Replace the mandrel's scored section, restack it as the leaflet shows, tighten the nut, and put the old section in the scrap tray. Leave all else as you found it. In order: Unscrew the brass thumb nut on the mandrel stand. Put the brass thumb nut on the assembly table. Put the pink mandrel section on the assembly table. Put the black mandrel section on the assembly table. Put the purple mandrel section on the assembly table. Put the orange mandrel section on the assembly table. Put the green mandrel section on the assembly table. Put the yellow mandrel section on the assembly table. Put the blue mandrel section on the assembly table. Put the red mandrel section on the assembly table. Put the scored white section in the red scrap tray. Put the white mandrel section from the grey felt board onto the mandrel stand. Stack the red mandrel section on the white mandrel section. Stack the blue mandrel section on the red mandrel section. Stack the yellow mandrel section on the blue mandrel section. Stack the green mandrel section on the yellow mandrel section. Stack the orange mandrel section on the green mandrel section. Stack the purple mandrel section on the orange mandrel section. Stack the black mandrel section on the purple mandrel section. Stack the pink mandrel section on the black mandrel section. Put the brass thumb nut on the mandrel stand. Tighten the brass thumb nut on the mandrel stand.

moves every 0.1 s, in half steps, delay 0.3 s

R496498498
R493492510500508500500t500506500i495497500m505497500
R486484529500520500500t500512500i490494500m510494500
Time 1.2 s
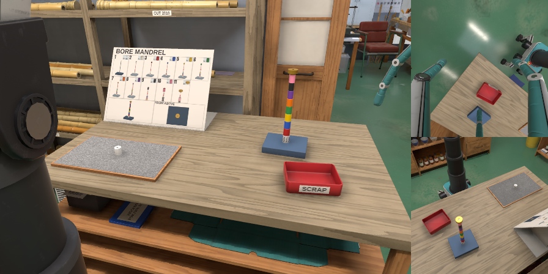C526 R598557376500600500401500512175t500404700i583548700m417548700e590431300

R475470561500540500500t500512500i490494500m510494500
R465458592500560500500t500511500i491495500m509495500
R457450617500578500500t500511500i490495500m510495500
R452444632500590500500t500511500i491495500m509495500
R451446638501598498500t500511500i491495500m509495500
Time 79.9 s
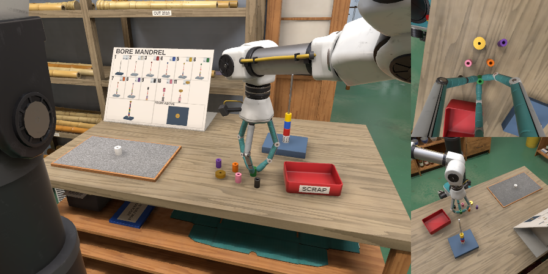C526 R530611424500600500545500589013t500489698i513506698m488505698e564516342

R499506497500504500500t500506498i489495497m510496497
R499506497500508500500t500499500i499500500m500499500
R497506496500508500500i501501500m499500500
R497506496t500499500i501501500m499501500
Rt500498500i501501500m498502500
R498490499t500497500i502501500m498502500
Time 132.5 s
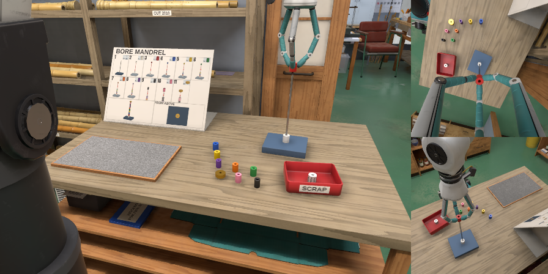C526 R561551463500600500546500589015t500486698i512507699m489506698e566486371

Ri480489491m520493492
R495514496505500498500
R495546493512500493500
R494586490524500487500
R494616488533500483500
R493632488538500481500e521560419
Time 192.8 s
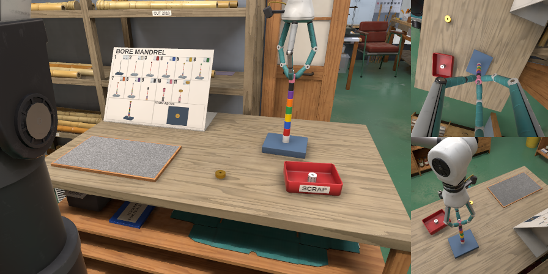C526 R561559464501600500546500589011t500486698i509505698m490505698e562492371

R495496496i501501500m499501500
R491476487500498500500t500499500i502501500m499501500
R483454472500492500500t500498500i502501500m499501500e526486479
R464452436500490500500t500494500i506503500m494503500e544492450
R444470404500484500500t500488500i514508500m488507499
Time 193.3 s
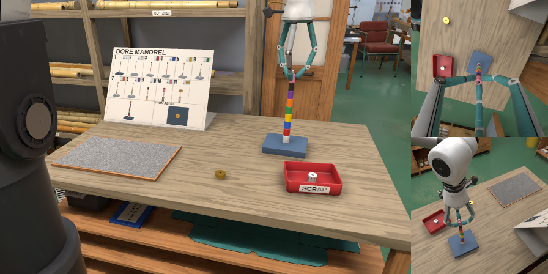C526 R561559464500600500549500587015t500484699i510506699m488507699e562492372

R424518395500464500500t500486500i515509500m485509499
R412560406500440500500t500491500i510506500m491506500
R403600424497418501500t500497501m497502501
R399620438497404501500
R397630441497398501500
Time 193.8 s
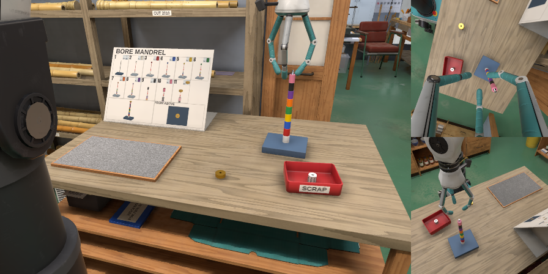C526 R552555449501600501536499593049t500469699i526515699m473516699e570492361

R396632443499396502500
R396634443499396502500
R398632444499398502500
R403626444500410500500e474540494
R406614446500426500500
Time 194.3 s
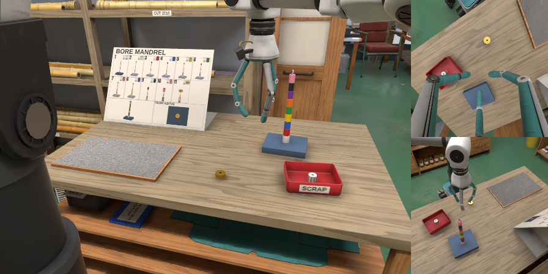C526 R532581436501600500469500595052t500468700i528516699m472516700e570501353

R415594450502450501500
R427572458502472501500
R451544472
hold
hold
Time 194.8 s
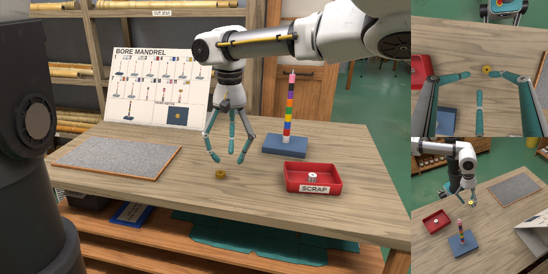C526 R514603426501600500424501566052t500468700i528516699m472516700e563511352

hold
hold
R497510496t500503500i498499501m502498500
R497520496t500509500i494496501m507496500
R497526496t500512500i490494500m510494500
R496522498t500511500i489494500m511494500
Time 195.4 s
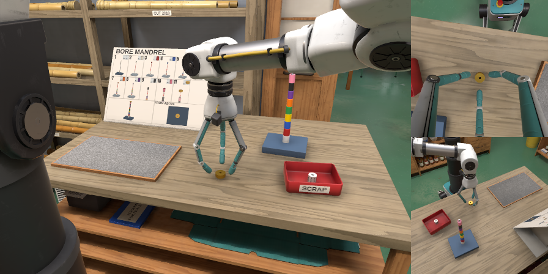C526 R508609423500600500421500562052t500468700i528516699m472516700e561514352

R496514498500500500500t500504498i494496498m506497498
R496506498t500501500i499499500m501499500
Rt500507498i493496498m507497498
Rt500513497i486492496m515492496
Rt500518494i479488492m522488492
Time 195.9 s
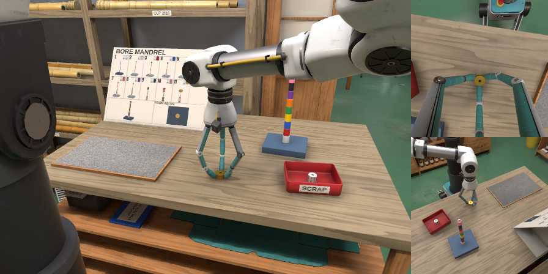C526 R508614423500600500421500562026t500481699i517510700m483510699e559516351

hold
Rt500516495m520489492
hold
R498494499
R498484499
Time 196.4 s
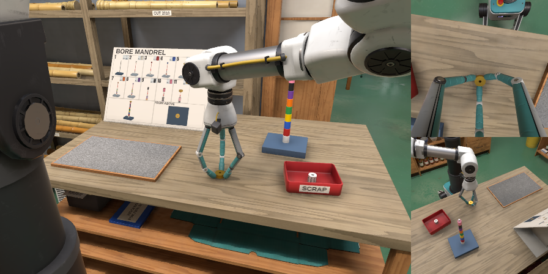C526 R508614423500600500421500562023t500483698i516510699m484509699e559516351

R502452501500496500500
R508416506500490500500
R529384523500464500500
R553368541500436500500
R576360559498408499500
R589360568498394499500
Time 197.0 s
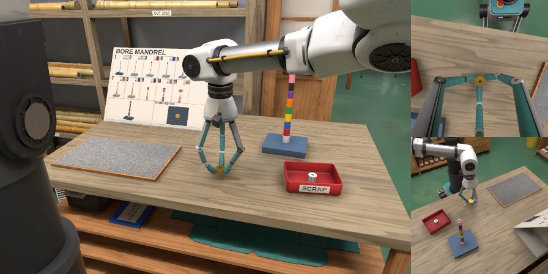C526 R508608423500600500420500560023t500484699i516510699m484509699e561513352

R595362570498388499500t500515495i479487491m521489492
R597364571498386499500
R594364572500384500500
R594364572500384500500
R594368572500388500500
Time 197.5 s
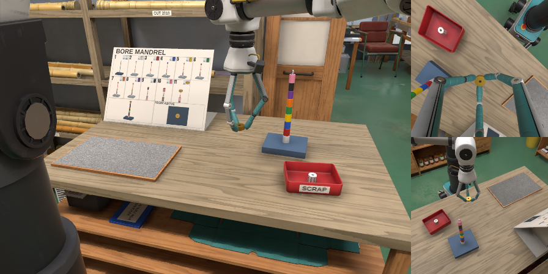C526 R523581435500600500400500505023t500484698i516510699m484509699e571496357

R597376571498396499500
R599404575498418499500
R601438576501444498500
R587482564501470498500
R564512547
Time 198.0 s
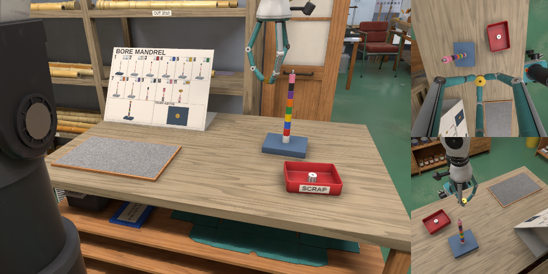C526 R544554450500600500427500431023t500484698i516510699m485509699e574480363

R536520526
hold
hold
hold
hold
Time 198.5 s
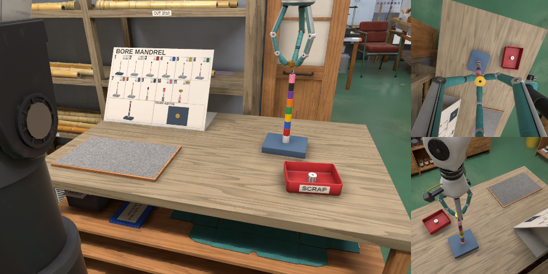C526 R561549463500600499447499415023t500484698i516510699m485509699e570476371

hold
hold
R495498496
hold
hold
R496496498
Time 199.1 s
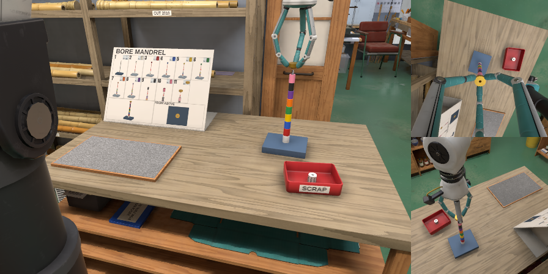C526 R561550463501600500447500415023t500484698i516510699m485509699e570477371

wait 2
R496498500
R497500501
R497502501
R497506501
R496510498e498498504
R496510498t500514496m521490492
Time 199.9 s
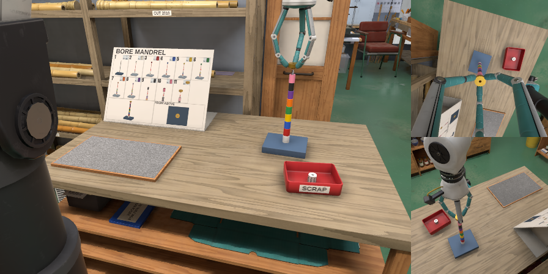C526 R561550463501600500447500415023t500484698i516510699m485509699e570477371

R497506496
hold
hold
R497494496
R497484496
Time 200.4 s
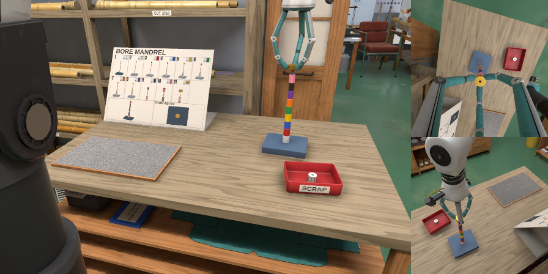C526 R561552464501600500447500415023t500483699i516509699m485509699e569476372

R497482496
hold
hold
Rt500512496i482490493m518491493
Rt500509498i485492495m514493495
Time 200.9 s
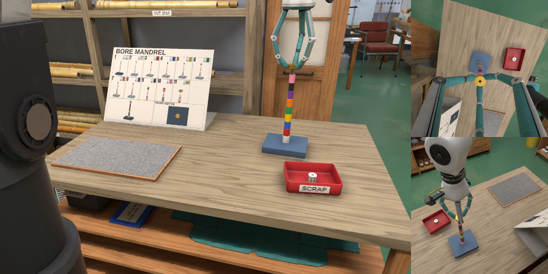C526 R561551464501600500447500415023t500483699i516509699m485509699e570476371

hold
hold
R499500497t500510497
R499502497
R499506497
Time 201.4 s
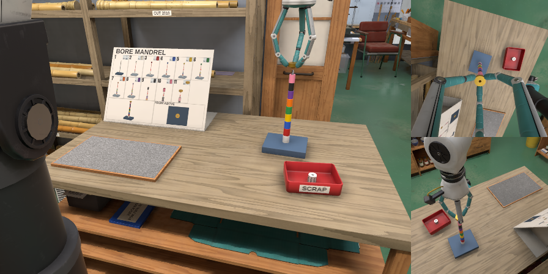C526 R561550464501600500447500415024t500483699i517509699m485509699e570476371

R496508498
R496512498
R496510498
hold
hold
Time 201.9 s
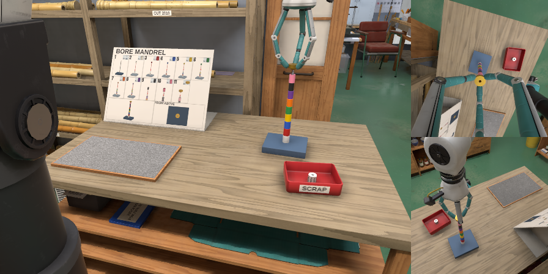C526 R561551464501600500447500415024t500483699i517509699m485509699e570476371

hold
R496500498
R496504498500504500500
R496504498500526500500
R496500498500556500500t500511497i482491494m515492495
R496498498502594501500i482491493m514491495
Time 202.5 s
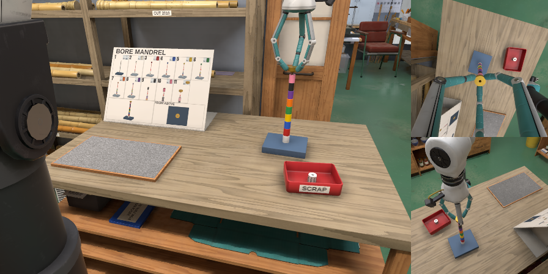C526 R561553464501600500447500415024t500483699i517509699m485509699e569477371

R497498496502620501500t501512496i479490492m516489494
R497498496502636501500t501510497i481492493m513490495
R499498497500642500500t501512496i479491492m515490494e494510504
R497498496500642500500t501514496i477490492m518489493
R497498496500644500500t501515495i477489491m519489492
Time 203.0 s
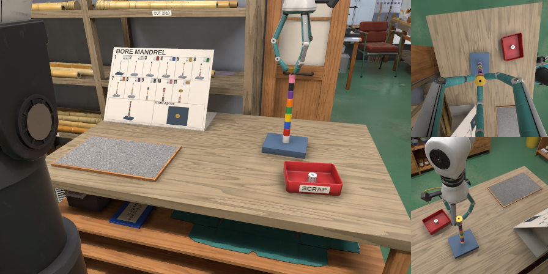C526 R561554464500600500416500446023t500483699i517509699m485510699e569479371

R497498496500644500500t501515495
R497498496500644500500t501515495
R497498496500644500500
R495498497500644500500e493514501
R495498497500644500500
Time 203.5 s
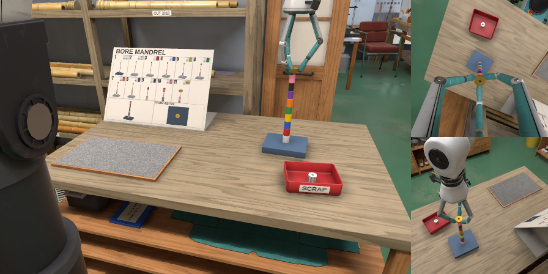C526 R561554463500600500406500534023t500483699i517509699m485509699e568481371

R495498497500644500500
R495498497500644500500
R495498497500644500500
R495498497501644498500
R495498497501644498500e488518501
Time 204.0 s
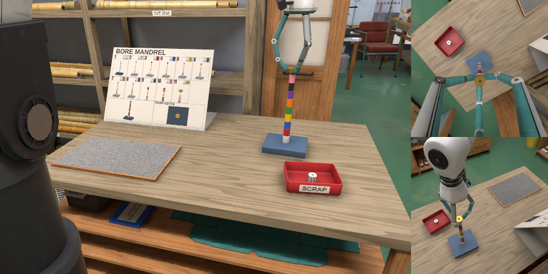C526 R561554463500600500491500600023t500483699i516509699m485508699e567485371

R494498499501644498500
R496498500502644501500
R496498500502644501500
R496498500500644500500e484520506
R496498500500644500500
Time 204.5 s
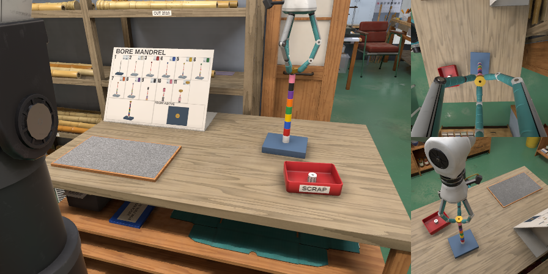C526 R561554463500600500574500567023t500483699i516510699m484509699e565489371

R496498500501640498500
R496498500501626498500
R496498498501604498500t501514496i479487492m521489492
R496498498500566500500
R496498498500534500500
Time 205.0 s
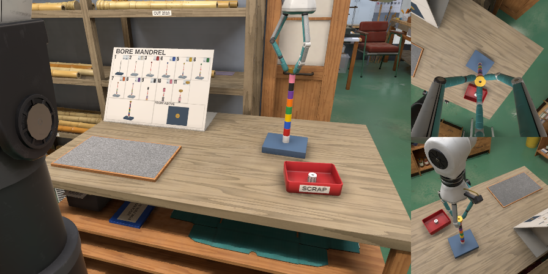C526 R561554463500600500592500462023t500484698i516510699m484509699e561494371

hold
hold
hold
R496498498500494500500t501510497i483491494m515490495
R496498498500490500500t500503499i494497498m505497498
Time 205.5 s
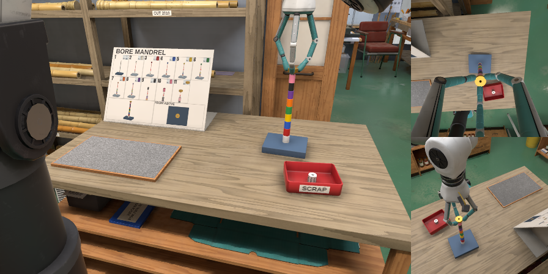C526 R561554463500600500564500424023t500484699i517510699m485510699e559497372

R496498498500488500500t500499500i501500500m499500500
R498498499500482500500t500499500i501500500m499501500
R499498497500446500500t500498500i501500500m499501500e512482499
R499498497500402500500t500497500i502500500m499501500
R499496497500368500500t500493500i505502500m496503500
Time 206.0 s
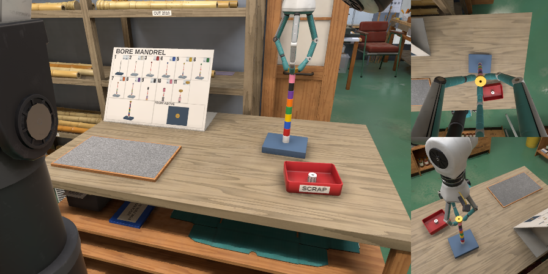C526 R561554463500600500567500426025t500483699i518511699m484511699e559497372

R499496497500354500500t500492501i506503500m493504500
R499496497500350500500i503502500m494502500
R496496498500348500500t500497500m497500500e518472500
R499496497500348500500
R497496496500348500500t500499500
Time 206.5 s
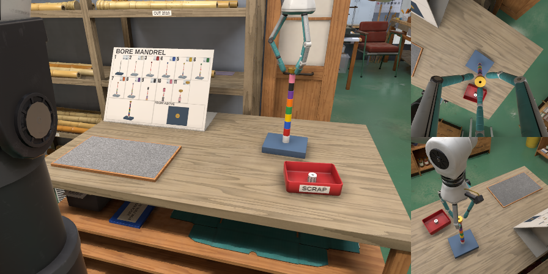C526 R561554463500600500598500483039t500475699i524513700m479514699e562493372

R499496497499348502500
R497496496499348502500
R496496498500348500500e510476503
R496498498500348500500
R498496499500348500500
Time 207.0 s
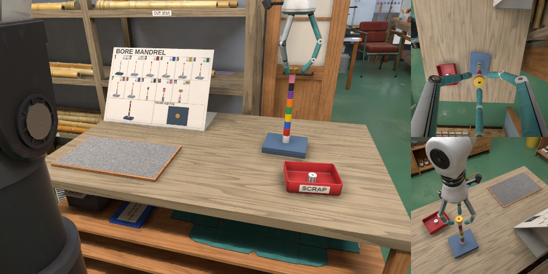C526 R561554463501600500561500579044t500472699i525514700m475514699e565488371

R499496497500350500500
R497498496500350500500
R497496496500348500500e507478503
R497498496500348500500
R499496497500348500500
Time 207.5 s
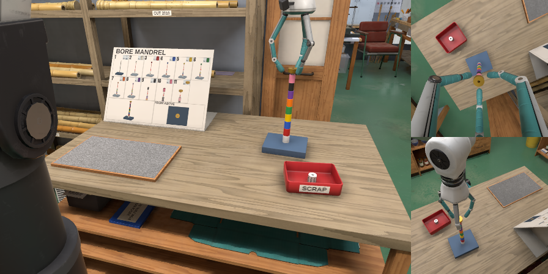C526 R561554463500600500458500591044t500472699i525514700m475514699e567484371

R498496499500348500500
R496496498500348500500
R496496498500348500500
R497496496500348500500
R499496497500348500500e504484502
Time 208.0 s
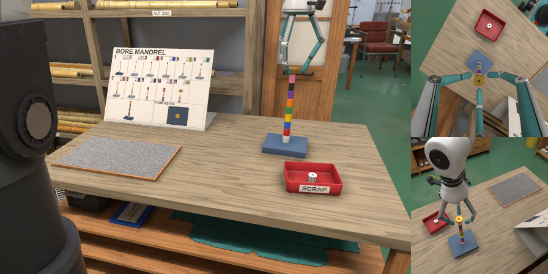C526 R561554463500600500400500505044t500472699i525514700m475514699e569480371

R497498496500352500500
R496496498500368500500
R496498498500392500500
R497498496500430500500
hold
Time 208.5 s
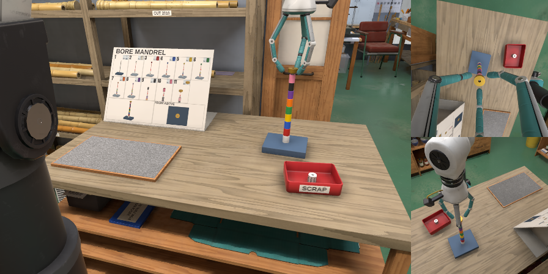C526 R561554463500600500440500420044t500472699i525514700m475514699e570477371

hold
hold
hold
R498496499501504498500t500503500i497499500m502499500
R498496499501508498500t500508500i493496500m507496500
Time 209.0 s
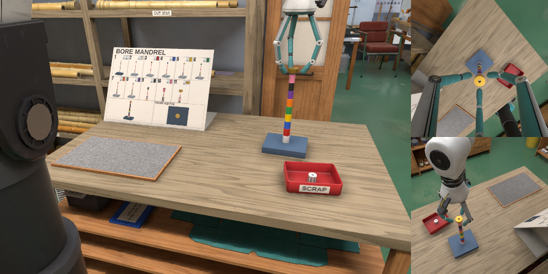C526 R561554463500600500496500400044t500472699i525514700m475514699e570477371

R496496498500510500500t500502500i499499500m501500500
R496496498500508500500t500507498i490494497m510495497
R497496496500506500500t500502500i498499500m502499500
R497498496500510500500t500503501i497498501m502498501
R497498496500532500500t500501500i496498499m502498500
R497498496500560500500t500512496i484491494m515491495
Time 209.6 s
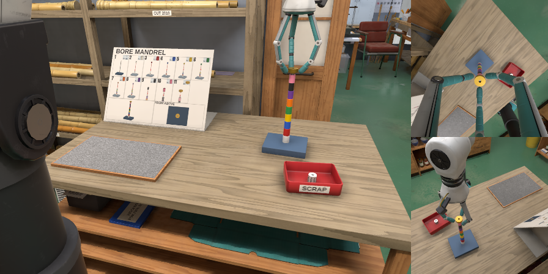C526 R561554463500600500492500400031t500478699i519511699m481511698e570477371

R496498498500594500500t500514495i482490493m517490494e496506500
R496496498501620498500t500516495i479489492m519489493
R497496496501636498500t500516494i477488491m520489492
R497496496501644498500
R497496496502646501500e496510503
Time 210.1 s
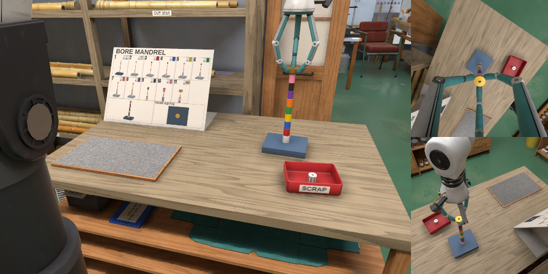C526 R561554463500600500464500407024t500482698i517509699m485508698e570477371

R497496496502646501500t500518494i474486489m523488490
R497496496500644500500t500521492i471484487m526486488
R495496497500644500500t500524491i468482485m530485486
R495496497500646500500t500521493i472484487m527487488
R495496497500646500500t500523492i468482485m530485486
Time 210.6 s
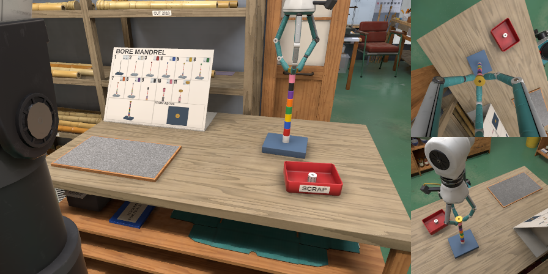C526 R561554463500600500402500481023t500482698i516509699m485508698e569479371

R495496497500646500500t500523491e492512503
R495496497500646500500
R495496497501646498500
R494496499501644498500
R494496499501644498500
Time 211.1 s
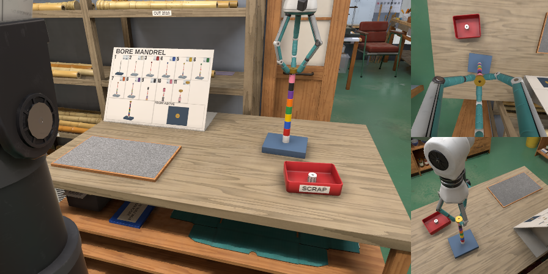C526 R561554463500600500434500575022t500482698i516509699m485508698e568483371

R494496499500644500500e488516506
R496496500500646500500
R496496500502646501500
R496496500500646500500
R496496500501646498500t500522492i469481485m531486486
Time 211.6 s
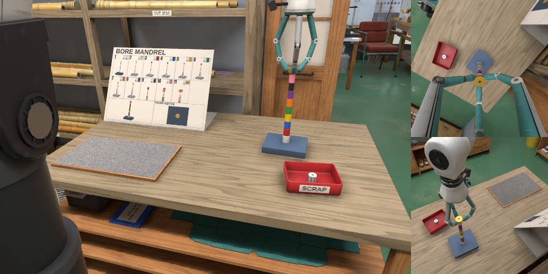C526 R561554463501600500521500598022t500483698i516509699m485508698e566487371

R496496500500646500500e484518506
R496496500501646498500
R497496501503646499500
R497496501501642498500
R497496501500626500500
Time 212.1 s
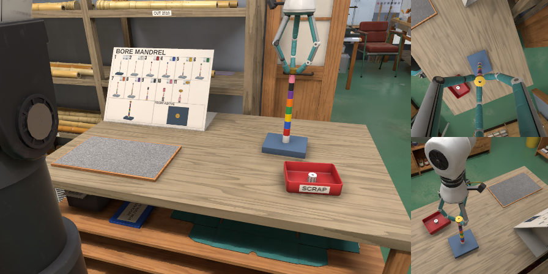C526 R561554463500600500598500521022t500483697i516509699m485508698e563491371

R498496499500604500500e486514506
R498496499500568500500
hold
Rt500514496i476487490m522490491
Rt500513496i477487490m521491491
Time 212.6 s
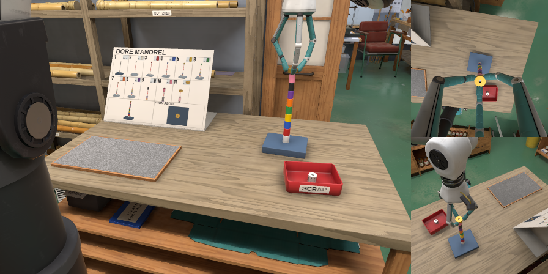C526 R561554463500600499574500433022t500483697i516509699m485508698e560496372

hold
Rt500515495i475486489m523490490
R498496499503498499500t500508498i487493496m512495496
R498496499503492499500t500499500i500500501m500500501
R498496499500490500500i501500500m499500500
R499498497500488500500t500498500i501500500m499500500
R496498498500466500500t500498500i502500499m499501499
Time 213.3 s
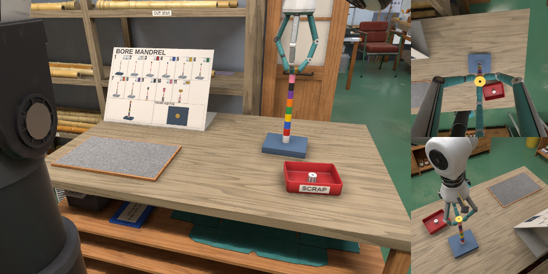C526 R561554463500600500563500422023t500482698i516509699m485509698e559496372

R497498496500422500500t500498500i503501500
R497496496500382500500t500495501i505503500m495504500
R499496497500358500500t500495501i504503500m494504501e519472498
R499496497500350500500t500495501i503502500
R497498496500348500500
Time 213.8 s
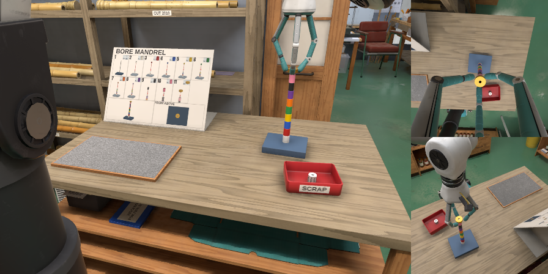C526 R561554463500600500577500436030t500479698i519511699m482510698e560496372

R499496497500348500500
R496498498499348502500e513472502
R498496499500348500500
R497496496500348500500
R497496496500348500500
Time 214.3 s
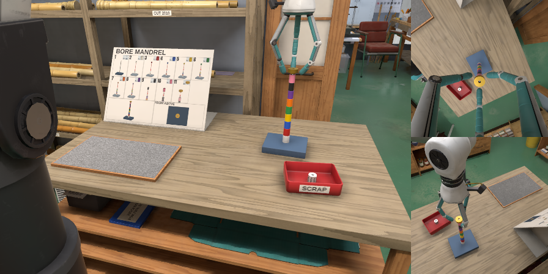C526 R561554463500600500594500535042t500473699i524513699m476514699e564491371

R497496496500348500500
R496496498500348500500
R496496498500348500500e507478503
R496496498498348499500
R497498496498348499500
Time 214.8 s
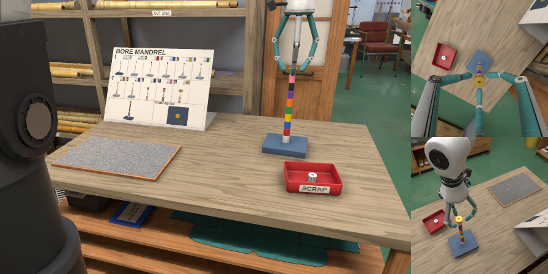C526 R561554463500600500513500599042t500473699i524513699m476514699e567486371

R496498498500348500500
R497498496500348500500
R498496499500348500500e504484502
R499496497500348500500
R497496496500348500500
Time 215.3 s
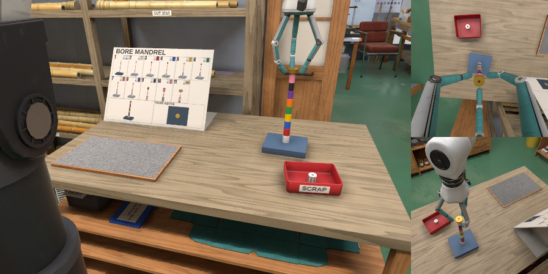C526 R561555463500600500418500557042t500473699i524513699m476514699e568482371

R497496496500348500500
R496496498500348500500e503484504
R496498498500348500500
R496496498500358500500
R499496497500376500500
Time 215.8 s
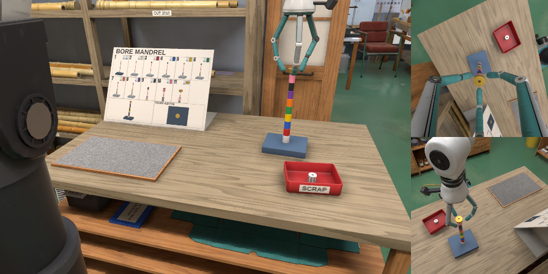C526 R561554463500600500411500454042t500473699i524513699m476514699e569479371

R497496496500410500500
R497498496500448500500
hold
hold
hold
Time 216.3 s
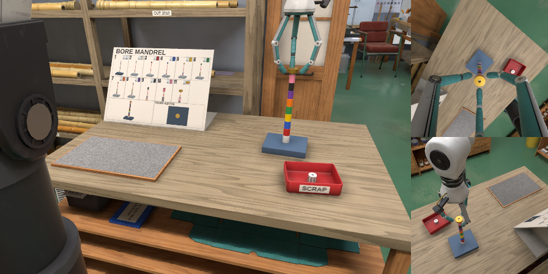C526 R561554463500600500487500401042t500473699i524513699m476514699e570477371

R498496499
hold
hold
R496496498500504500500t500502500i498499500m502499500
R496496498500508500500t500508500i493497500m507496500
R497496496500510500500t500502500i497499500m503499500
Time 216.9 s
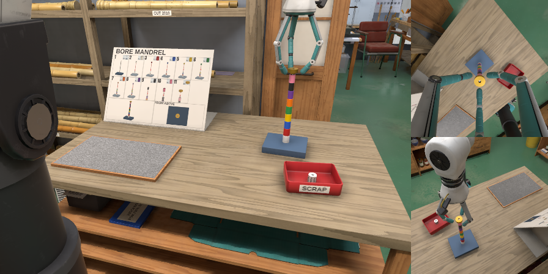C526 R561554463500600500496500400042t500473699i524513699m476514699e570477371

R497498496500508500500t500510497i487492496m514492496
R497498496500506500500t500504500i498498500m503498500
R496498498501510498500i502501501m498501501
R496496498501532498500t500506498i490495497m509495497
R497498496500560500500t500516494i476487491m523487491
